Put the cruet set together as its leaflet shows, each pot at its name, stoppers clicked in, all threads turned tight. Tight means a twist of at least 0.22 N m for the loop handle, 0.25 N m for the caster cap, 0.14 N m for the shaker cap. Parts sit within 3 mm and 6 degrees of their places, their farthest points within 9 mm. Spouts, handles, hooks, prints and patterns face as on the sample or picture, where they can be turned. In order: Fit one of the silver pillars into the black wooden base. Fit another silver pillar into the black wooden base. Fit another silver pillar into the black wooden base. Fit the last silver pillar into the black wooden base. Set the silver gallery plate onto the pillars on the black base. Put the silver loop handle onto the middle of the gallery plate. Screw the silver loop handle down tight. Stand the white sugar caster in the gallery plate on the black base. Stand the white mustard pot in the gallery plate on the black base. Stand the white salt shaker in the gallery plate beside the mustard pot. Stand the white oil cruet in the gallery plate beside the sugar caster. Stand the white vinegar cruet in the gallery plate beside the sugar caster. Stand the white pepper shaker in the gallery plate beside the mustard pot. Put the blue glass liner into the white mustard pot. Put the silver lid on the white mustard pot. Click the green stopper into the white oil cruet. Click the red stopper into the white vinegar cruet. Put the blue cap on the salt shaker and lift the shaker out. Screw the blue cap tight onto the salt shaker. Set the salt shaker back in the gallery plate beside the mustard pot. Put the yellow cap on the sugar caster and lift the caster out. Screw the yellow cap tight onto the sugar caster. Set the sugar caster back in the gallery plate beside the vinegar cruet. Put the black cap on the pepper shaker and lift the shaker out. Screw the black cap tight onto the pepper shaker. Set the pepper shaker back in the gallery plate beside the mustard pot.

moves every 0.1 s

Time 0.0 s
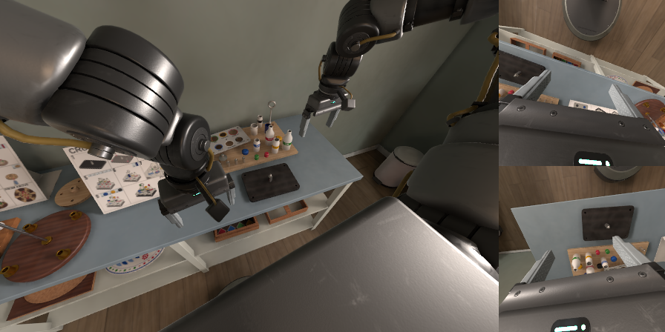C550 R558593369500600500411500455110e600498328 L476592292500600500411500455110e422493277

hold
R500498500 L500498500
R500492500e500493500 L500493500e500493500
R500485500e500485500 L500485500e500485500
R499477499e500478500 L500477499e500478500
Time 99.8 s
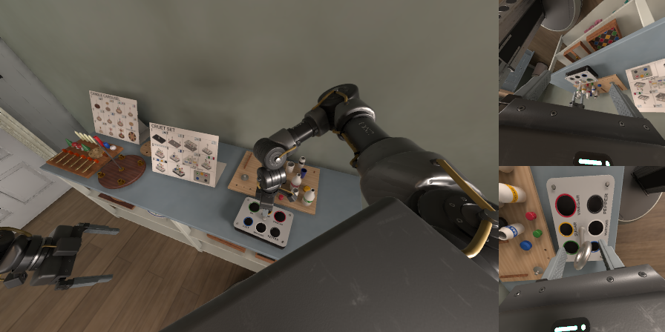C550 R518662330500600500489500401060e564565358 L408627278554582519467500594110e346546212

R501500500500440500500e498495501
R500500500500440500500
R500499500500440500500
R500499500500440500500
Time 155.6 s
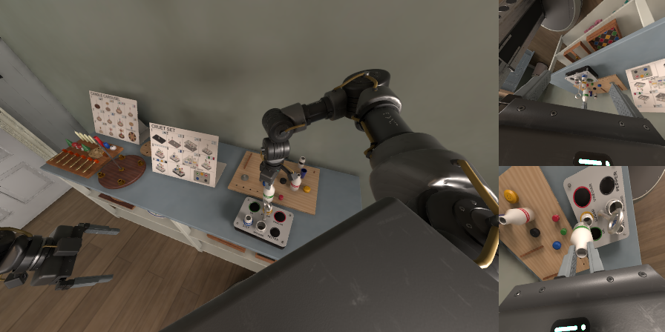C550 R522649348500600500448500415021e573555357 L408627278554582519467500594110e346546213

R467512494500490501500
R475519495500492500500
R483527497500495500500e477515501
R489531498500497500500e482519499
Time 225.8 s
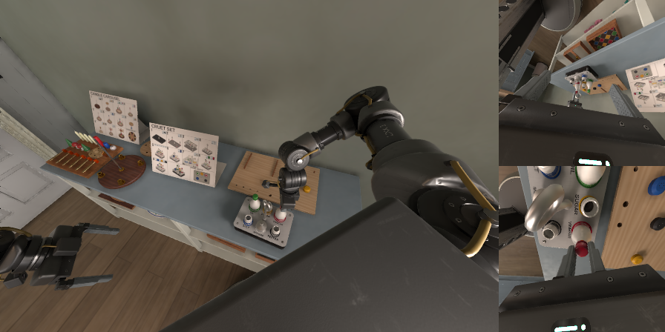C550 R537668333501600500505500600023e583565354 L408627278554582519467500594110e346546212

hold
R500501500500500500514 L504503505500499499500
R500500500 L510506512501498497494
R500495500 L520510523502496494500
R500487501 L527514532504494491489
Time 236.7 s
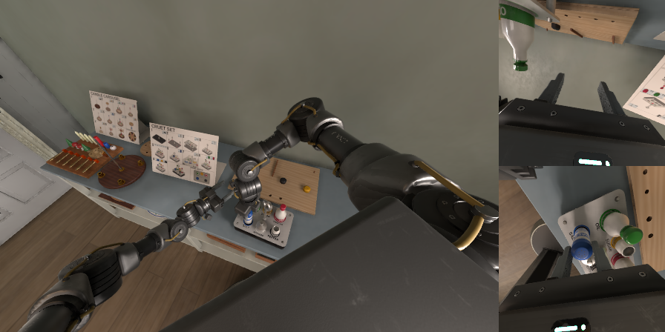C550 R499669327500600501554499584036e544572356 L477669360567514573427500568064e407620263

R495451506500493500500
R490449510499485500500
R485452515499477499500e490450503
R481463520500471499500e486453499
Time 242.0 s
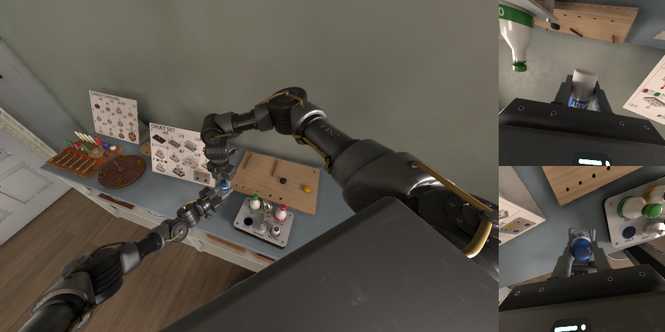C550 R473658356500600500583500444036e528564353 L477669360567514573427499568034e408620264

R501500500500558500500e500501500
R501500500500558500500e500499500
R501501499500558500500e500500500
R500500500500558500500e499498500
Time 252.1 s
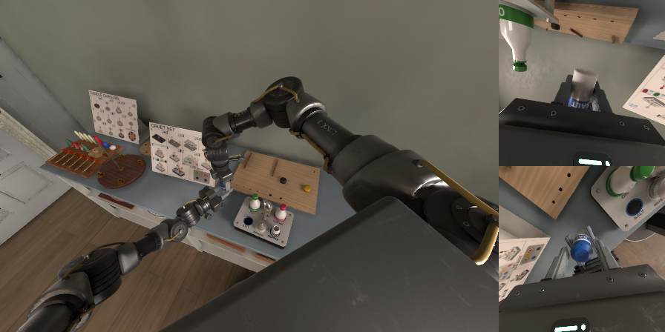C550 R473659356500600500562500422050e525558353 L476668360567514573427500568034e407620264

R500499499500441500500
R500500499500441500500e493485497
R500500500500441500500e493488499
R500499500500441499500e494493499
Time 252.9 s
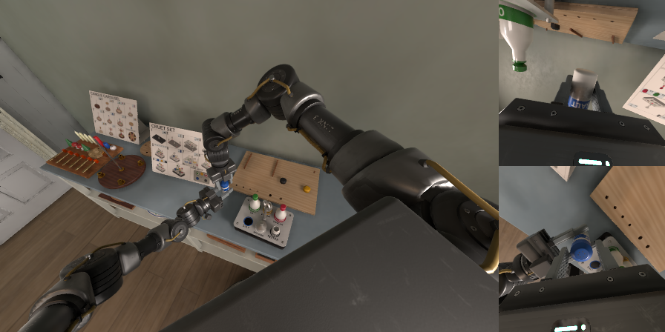C550 R473660356500600501575499566050e521552352 L476669360567514573427500568034e408620264

R500500500500442499500e501503501 Le500501500
R500500500500441499500e501501500 Le500501500
R500499500499441500500e501500501
R500500499499440500500e500499501
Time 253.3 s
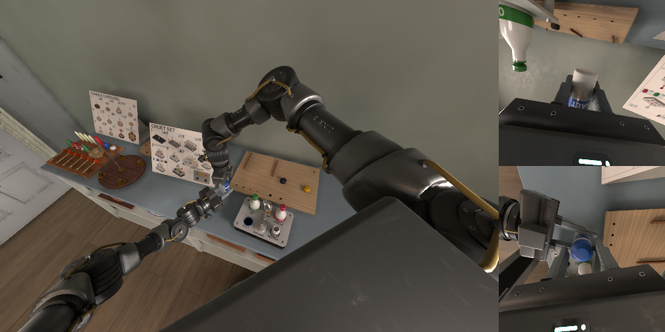C550 R473660356500600501506499600050e521553352 L476669360567514573427500568034e408620264

R500500500500442500500e500500501
R500500499500451500500
R500500500500462500500
R500499500500478500500
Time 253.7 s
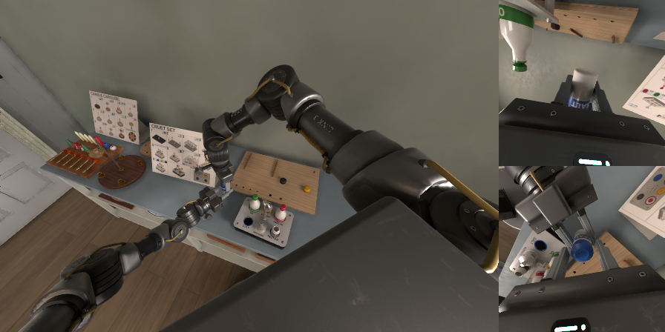C550 R473660356500600500442500581050e521551352 L476669360567514573427500568034e408620264

hold
hold
R501500500500500499460
R501500500500500500460
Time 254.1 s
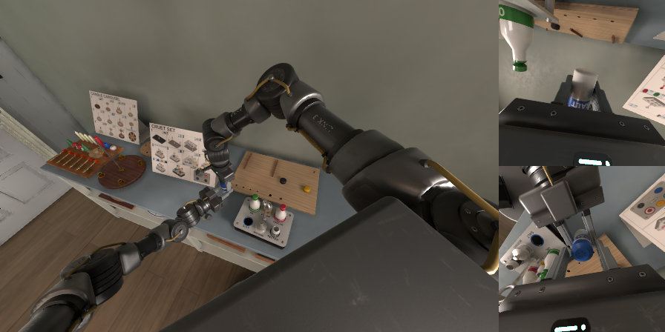C550 R473660356500600500436500577050e520551351 L476669360567514573427500568034e408620264

R500500500500500500460
R500500499500501500463
hold
R500500499500500500500
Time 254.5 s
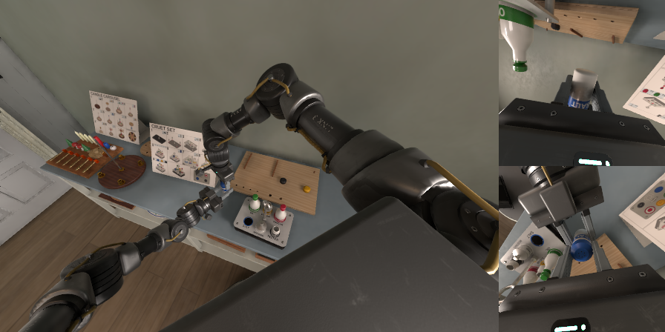C550 R473660356500600501436500577036e520551351 L477669360567514573427499568034e408620264

hold
hold
R500500500500511500500
R500500500500524500500
R500500500500539500500
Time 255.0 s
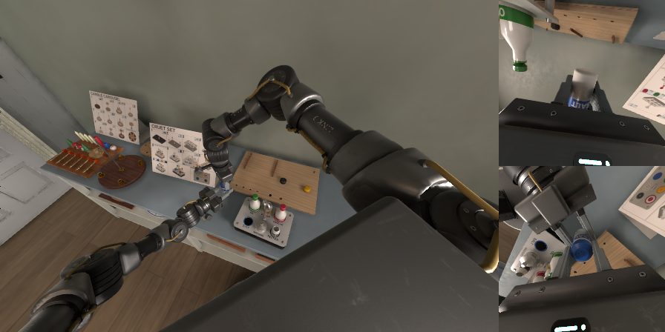C550 R473660356500600501453500588036e521552352 L476669360567514573427499568034e408620264

R501500500500549500500
R500500500500554501500
R500500500500555501500
R500500499500555500500
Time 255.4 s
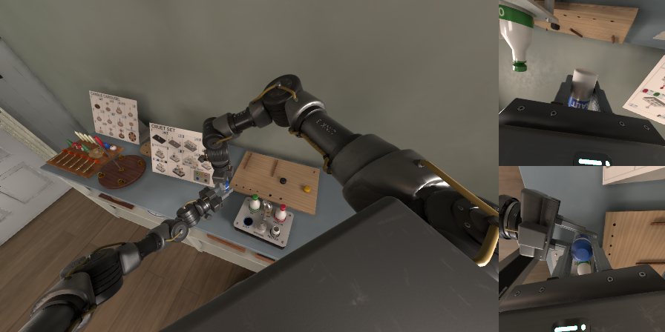C550 R473660356500600500523500597036e524557353 L476669360567514573427499568034e408620264

R500500499500555500500
R500500499500555500500
R500500500500555500500
R500500500500556500500
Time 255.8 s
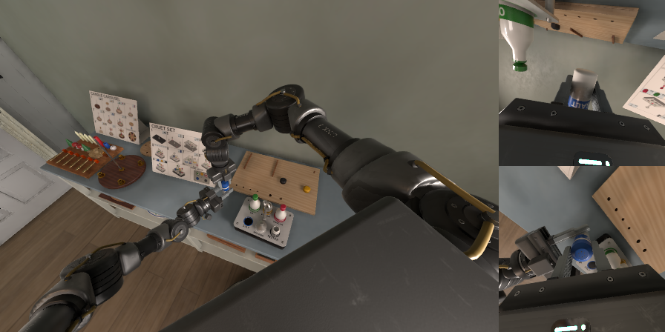C550 R473660356500600500583500555036e527563353 L476669360567514573427500568034e408620264

R500500500500554500500
R500500500500545500500
R500500500500535500500
R500500500501520500500
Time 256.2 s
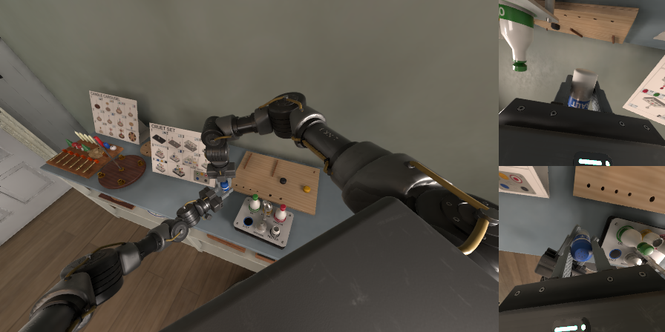C550 R473660356500600500600500502036e528568353 L476669360567514573427500568034e408620264

hold
R501500500500502500500
hold
hold
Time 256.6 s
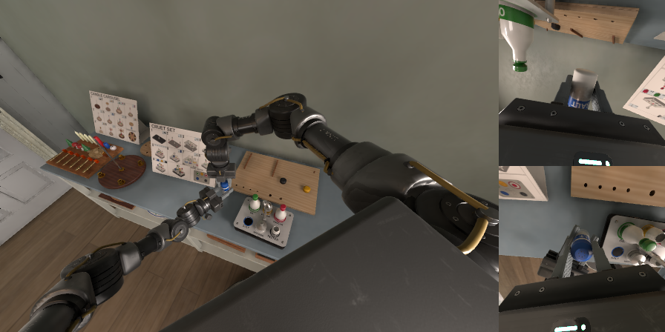C550 R473660356500600500600500498036e528568353 L477669360567514572427500568034e408620264

R500500500500511500500e498497500
R500500500500524500500e497495500
R500499500500539500500
R500500500500547500500e498498500
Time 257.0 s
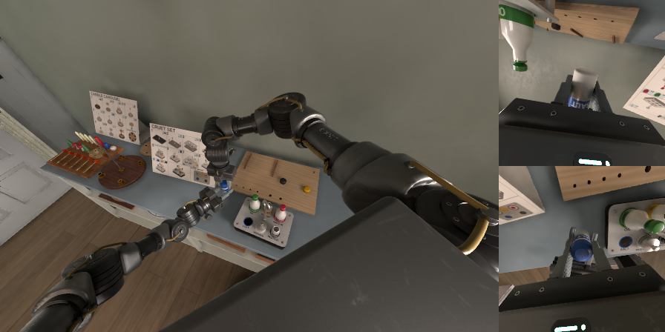C550 R473661356500600500596500471036e528568353 L477670360568514572427500568034e409620264

R500500500500545500500
R501499501501537500500 L499499501500498500500
R501500501500524499500
L499500500
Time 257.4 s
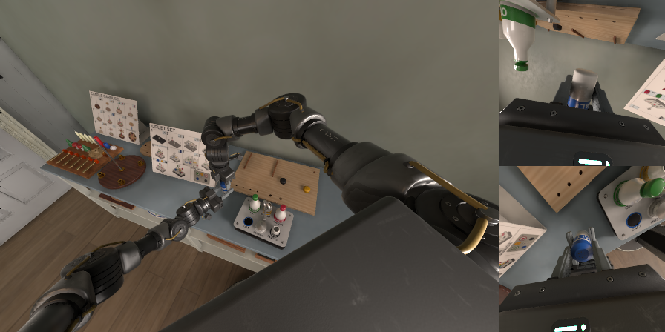C550 R473660356500600500572500431036e528568353 L477669360569514571428500570035e408619264

hold
hold
R501500500500513500500e500497501
R501500500500526500500e499494501
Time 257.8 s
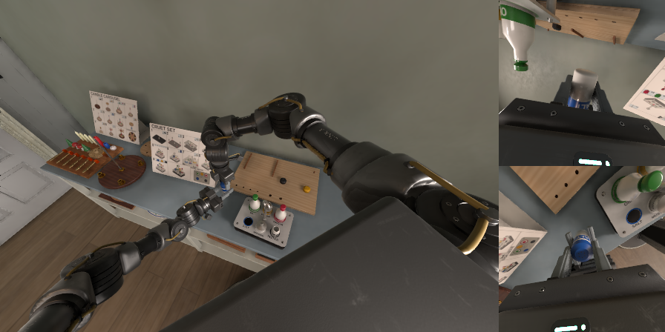C550 R473660356500600500564500423036e528568353 L477669360568514572428500569035e408619264

R501500501501541500500
R501500501501549500500e499499500
R501500502501547500500
R500500501501538500500
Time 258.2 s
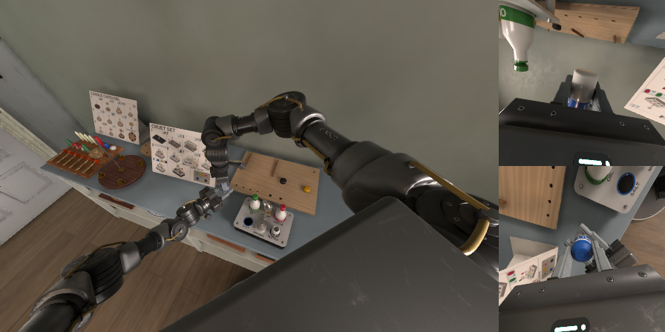C550 R473660356500600499513499401036e528567353 L477669360568514572428499569035e408620264

R500500501501523500500e500502500
hold
hold
R501500502
hold
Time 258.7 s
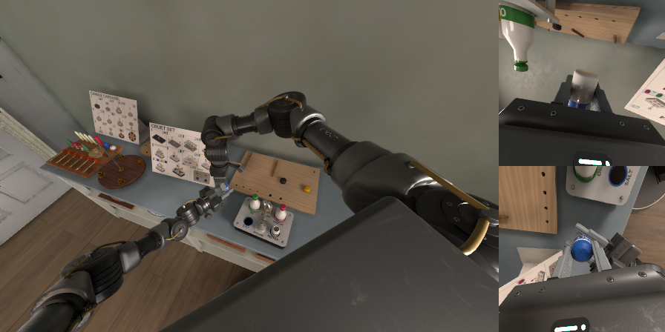C550 R473660356500600499501499400036e528567353 L477669360569514571428499569034e408619264

L498500499499497500528
hold
hold
hold
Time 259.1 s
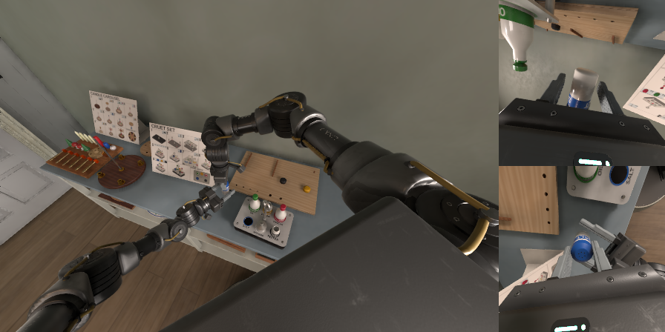C550 R473660356500600500498500400036e528567353 L476669360567514573427500568062e407619264

R500499500500500500500
hold
hold
hold
R500493500e499492501
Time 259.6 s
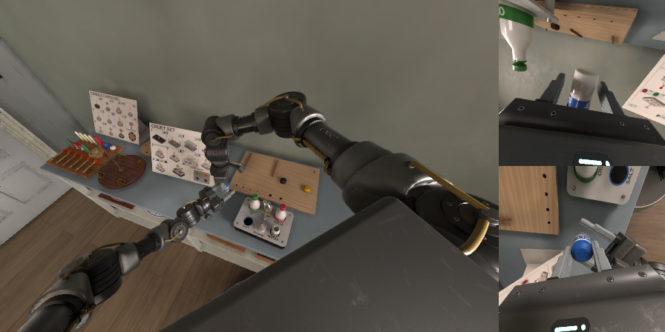C550 R473660356500600500498500400036e528567353 L476669360567514573426500568062e407620263

R500486500e500482502 L500500500
R500479500e500476503
R501475498e501474503
R503471497e501472504
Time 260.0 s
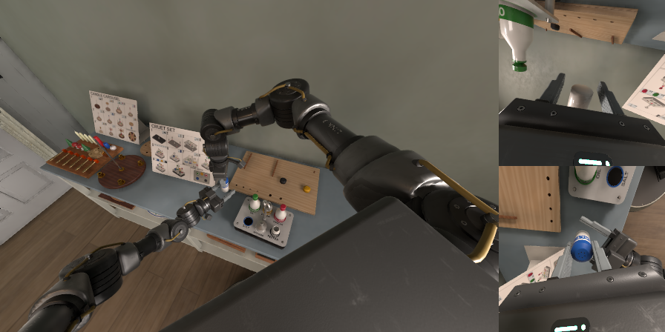C550 R473652356500600501498501400036e528560354 L476669360567514573426500568062e408620264

R505470494500501500500e504468502 Le499499500
R512478486500503500500e510473503
R520486477500505500500e516483504
R530496467500506499500e522495506
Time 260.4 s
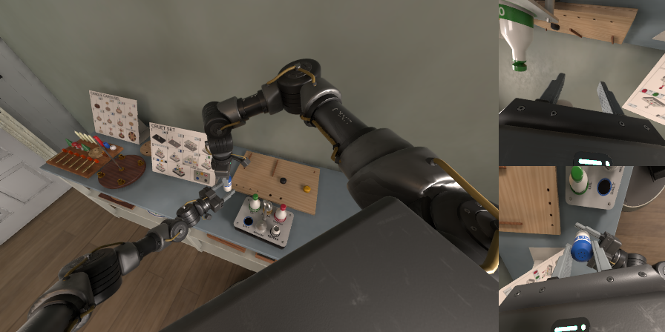C550 R479644350500600501493501400036e532550355 L476669360567514573426500568062e408620264

R536502461499507500500
R538510459499508500500
R535515462499508500500
R528524468500506500500
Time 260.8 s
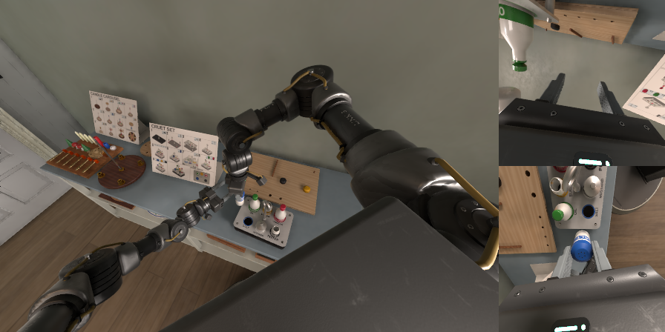C550 R493648335500600501483501401036e541553357 L476669360567514573426500568062e407620264

R522531475500505500500
R516536482499504499500
R512539487e501529497
R507540492500501500500
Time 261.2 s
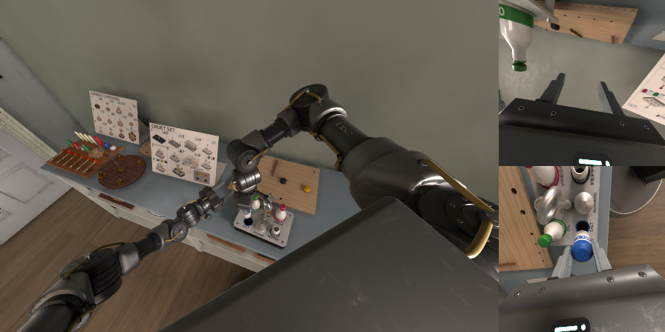C550 R498661328501600500479500402036e544565357 L476669360567514573426500568062e408620264

R504537496
R502530498e505528495
R500521499
R500511500
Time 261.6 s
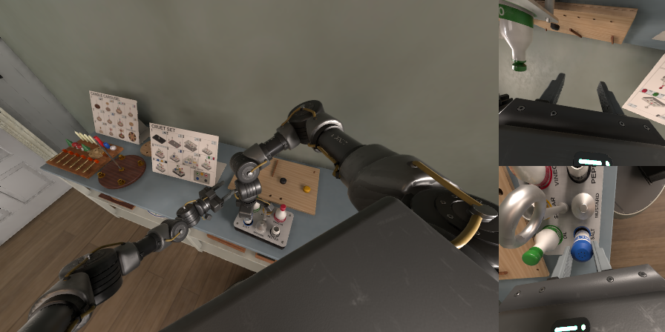C550 R499674327500600500478501402036e544575355 L476669360567514573426500568062e408620264

R500504500
hold
hold
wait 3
R500504500500501499500
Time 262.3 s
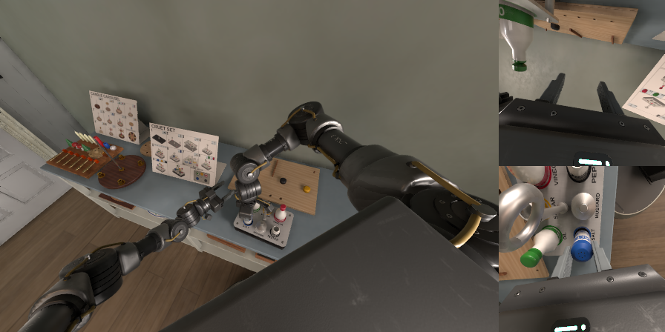C550 R500675327500600501478501402036e545576355 L476669360567514573426500568062e408620264

R500509500500501497500
R500517499
R500522499
R500520499
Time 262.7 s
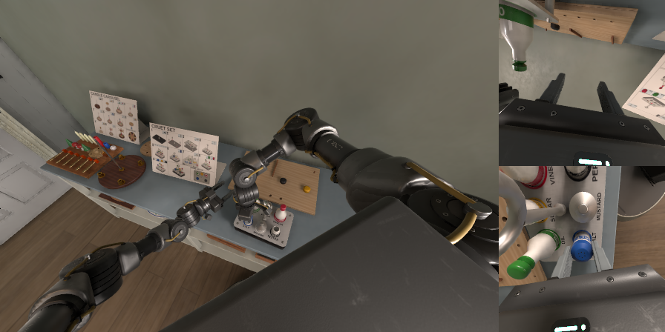C550 R500682327503600500478501403036e543580353 L476669360567514573426500568062e408620264

R500514500
R500509500
R500507500
hold
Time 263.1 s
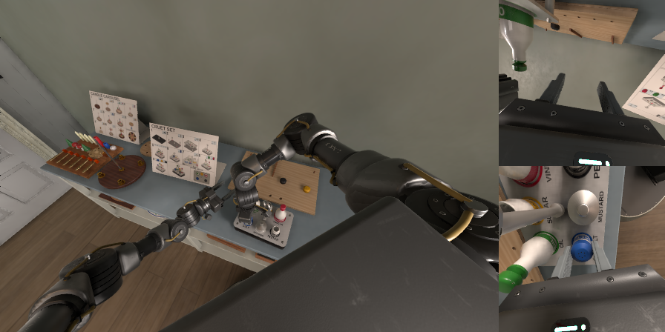C550 R500685327503600501478501403036e543584352 L476669360567514573426500568062e408620264

hold
R500501500
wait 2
R500501500500501500512
hold
R500501500500500500500
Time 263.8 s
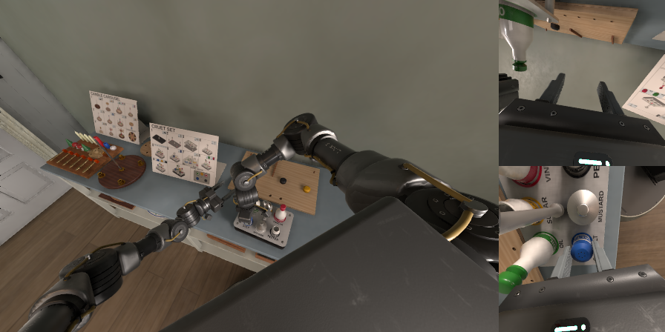C550 R500686327503600500477501403044e543584352 L476669360567514573426500568062e408620264

hold
R500496500
R500490499
R500481500
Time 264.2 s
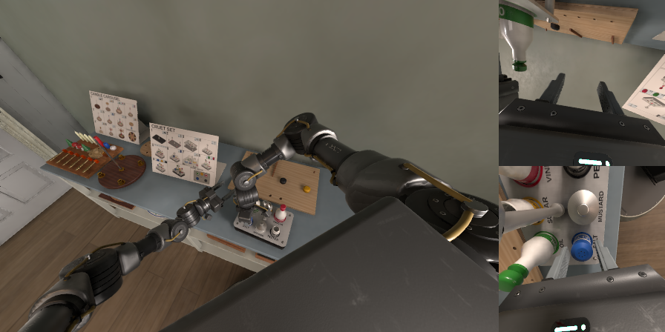C550 R499684327503600500477501403048e543583352 L476669360567514573426500568062e408620264

R500474500
R500464501e499473508
R500454501e498464509
R501450505
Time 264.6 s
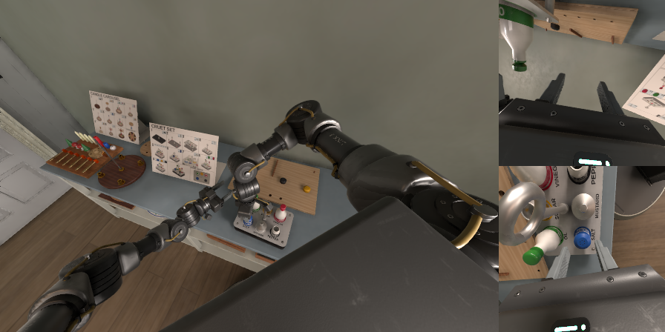C550 R499671327503600501477501403048e543573355 L476669360567514573426500568062e408620264

R503453513
R507465520e511462506
R509479525500501500500e514467505
R516494530500503501500
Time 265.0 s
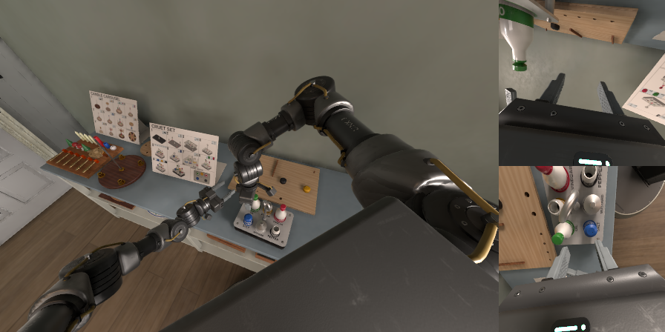C550 R501656334503600501477501403048e547558358 L476669360567514573426500568062e408620264

R526504535500507503500
R537512537501510505500
R544519535502512506500
R547522532502513506503e563511491
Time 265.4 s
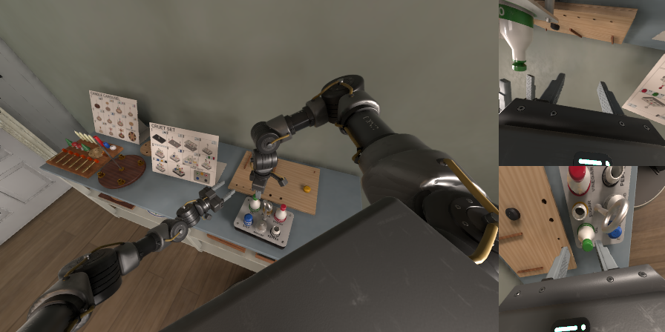C550 R514660348497600502466501406048e568560358 L476669360567514573426500568062e407620264

R546523531503514507500e559510487
R546523530503514507500
R546523530504514506500
R547523530504514506500
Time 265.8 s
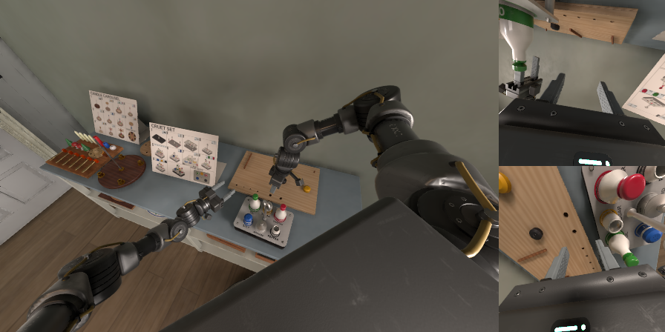C550 R530668359490599506450500413051e590564352 L476668360567514573426500568062e407619264

R548523530504514506500
R550522527503512505500
R552522523503510504500e533505480
R553521518503507503503e529503481
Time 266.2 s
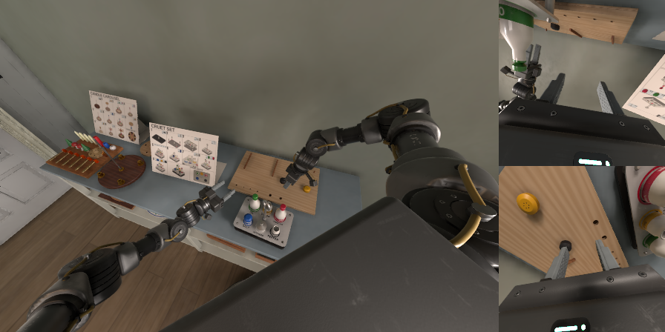C550 R552678371484598513435500424051e605568343 L476669360567514573426500568062e407620264

R554519513502504502500e524504483
R551516508e521503484
R545513505e516501488
R535512503e511502491
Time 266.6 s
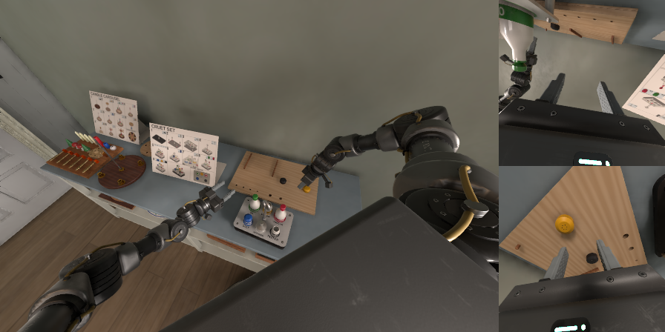C550 R572685375483597515432500427054e613569337 L476669360567514573426500568062e407620264

R525513501
R514513501
R506515501
R501513500
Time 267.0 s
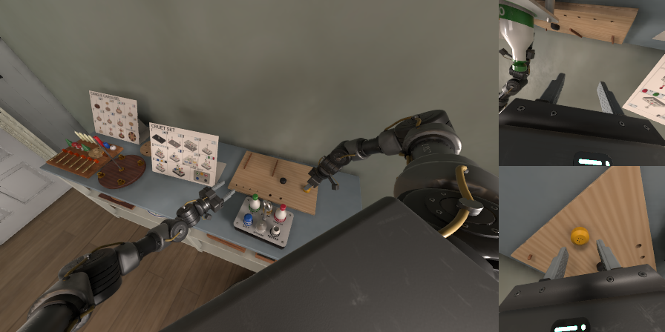C550 R580690376483597515432500427054e614572336 L476669360567514573426500568062e407620264

hold
hold
hold
hold
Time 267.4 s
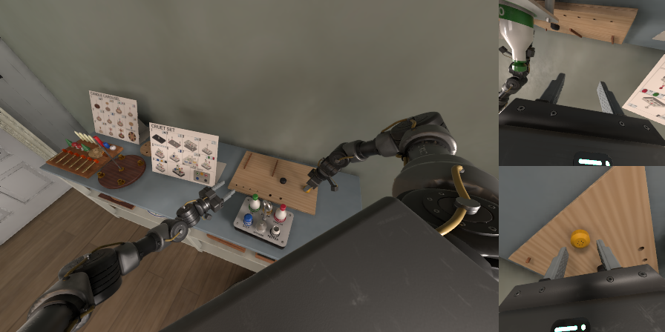C550 R580692375483597515432500427054e614573336 L476669360567514573426500568062e407620264

hold
hold
hold
R500505501
R501510502
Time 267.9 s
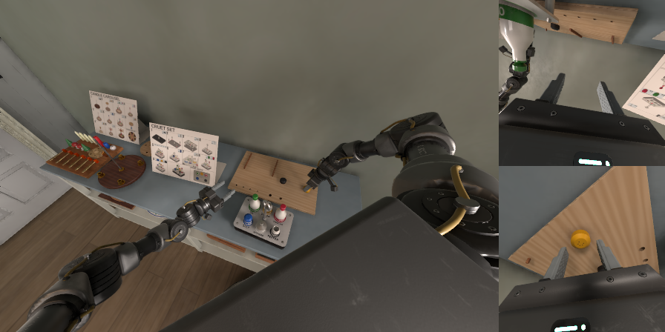C550 R580693376483597515432500427054e613573337 L476669360567514573426500568062e407620264

R500514502
R500515501
R500514500
R501510499
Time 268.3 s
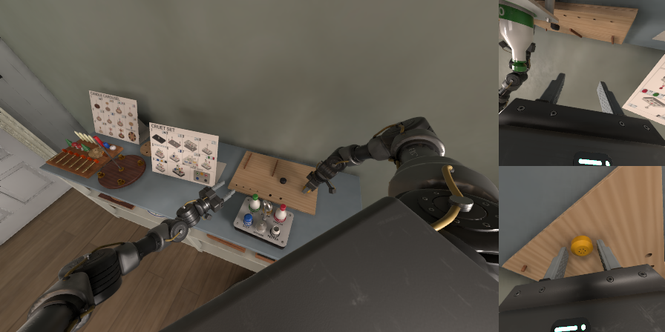C550 R580699376483597515432500427054e610577337 L476669360567514573426500568062e407620264

R500505500
hold
hold
R500499500500500499460
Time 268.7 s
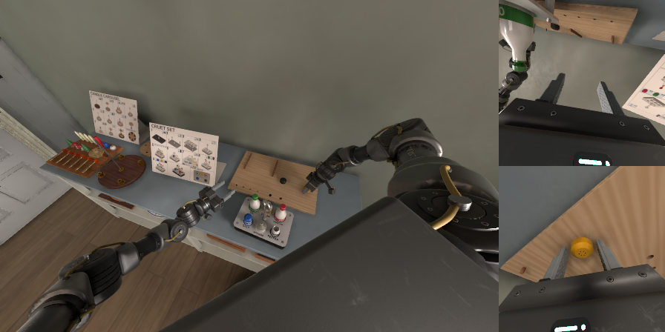C550 R580700376483597515432500426054e610578338 L476669360567514573426500568062e407620264

R500499500500500500460
R500500499500500500460
R500500499500500500460
hold
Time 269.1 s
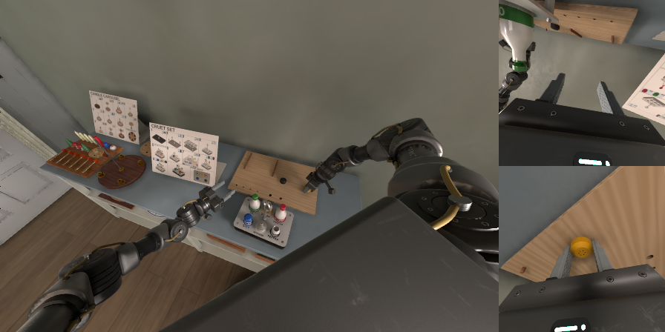C550 R580699376483597515432500426038e610578338 L476669360567514573426500568062e407620264

R500500500
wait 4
R500493500
R499484499500499500500
R493471496500494500500
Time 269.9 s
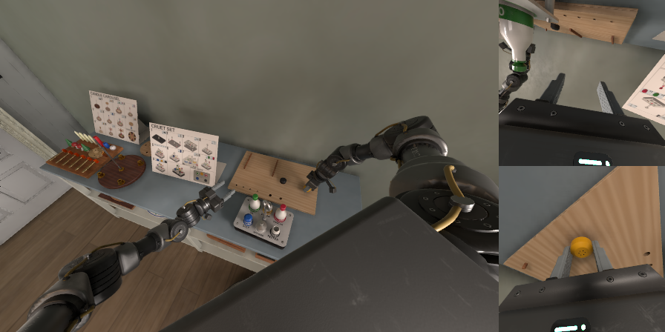C550 R580697376483597515433500426038e611576337 L476669360567514573426500568062e407620263

R486462492500487500500
R475463485500478500500e507476501
R467471480500470500500
R462481477500465500500e496492505
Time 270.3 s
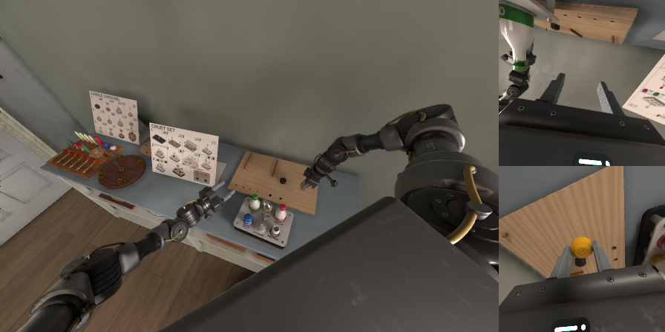C550 R569683370479597510460501408038e615568337 L476669361567514573426500568062e407620264

R461487477499464500500
R462490477499464500500
R462490477500464500500
R462491476500464500500
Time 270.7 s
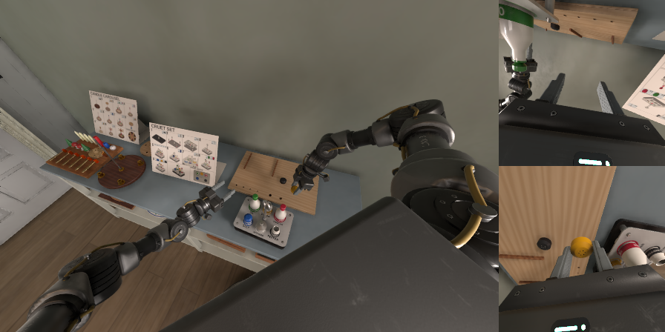C550 R554678361478597498508500400038e610567341 L476669360567514573426500568062e407620264

R461490477500464500500
R462490477500464500500
R463490477500464500500e466494519
R464491477500464500500
